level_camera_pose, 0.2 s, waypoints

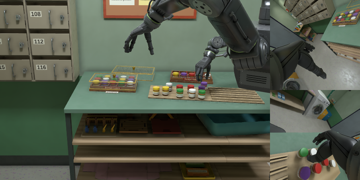R 371 459 1463, 0 100 0, -75 0 -66, 47, tips 12 9 104, 20 69 105, 5 69 105, -8 34 55, -18 33 50. L 23 231 1090, 0 100 0, 87 0 -50, 81, tips 13 10 103, 18 -89 104, 3 -90 105, -11 -90 102, -24 -88 86. Base. Camera 581, 0 34 94, 100 -1 0
R593615616500600500425500434047t500500500i500500500m500500500r500500500l500500500 L506558523500600500587500450081t500500500i500500500m500500500r500500500l500500500 B500500500

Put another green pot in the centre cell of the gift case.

R593618616500600500425500434047
